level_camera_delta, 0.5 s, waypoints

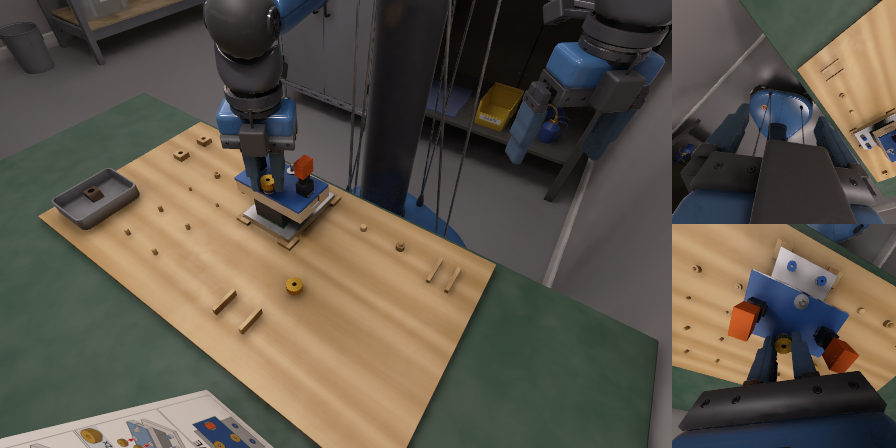R -96 371 419, 0 100 0, 100 0 -2, 23. L 284 279 384, 0 100 0, -100 0 -10, 94. Base. Camera 481, 1 74 67, 100 -2 0

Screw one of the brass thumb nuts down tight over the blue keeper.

R500501501500636500477 L500500500 B500500500
